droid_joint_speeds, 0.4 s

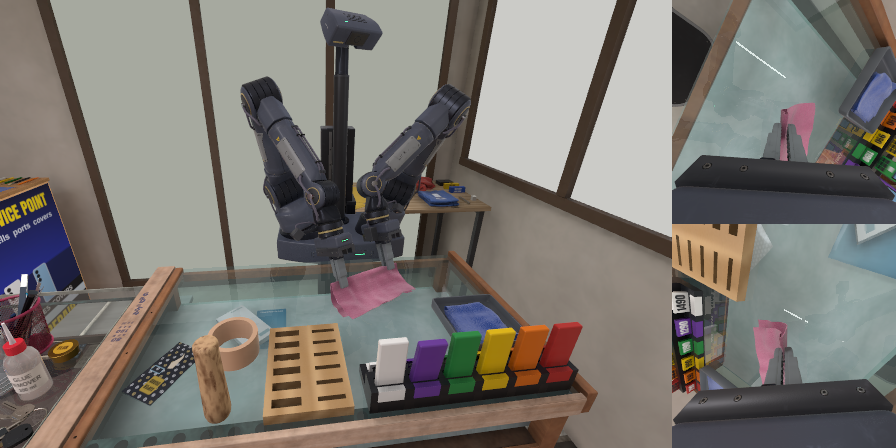R joints -24 31 -1 112 -38 23 -67, 477 -34 964, 37 21 -91, -79 -45 -42, 2. L joints -9 30 29 123 -70 58 26, 400 101 965, 36 21 -91, 79 45 42, 8. Torso joints 532. Base. Camera 1122 -107 1405, -91 8 -40, 8 100 2

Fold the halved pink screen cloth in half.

[-0.41, -0.10, -0.60, 0.49, -0.40, -0.65, 0.43, 0.96, -0.34, 0.19, -0.02, 0.23, -0.26, 0.14, 0.68, 0.93, 0.000, 0.000, 0.000, 0.000]
